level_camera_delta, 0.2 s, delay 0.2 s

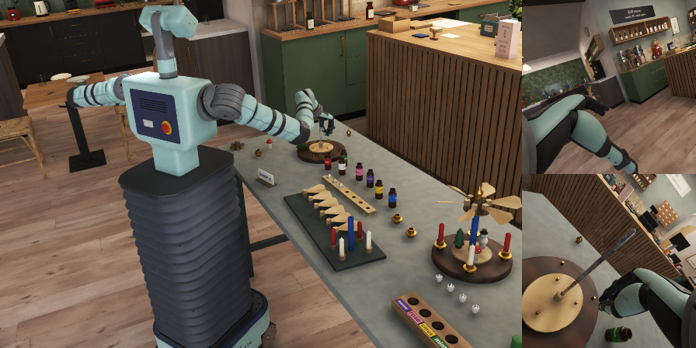R 210 809 1933, 0 100 0, 95 0 32, 0, tips 12 36 104, 18 44 105, 3 41 105. L -503 710 2199, 40 82 41, 18 37 -91, 81, tips 13 10 103, 18 -89 104, 3 -90 105. Base. Camera 928, -4 45 89, 100 10 0

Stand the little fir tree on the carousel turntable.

R501501501t500504499i500498499m500499499 L588520486509502478500 B500500500
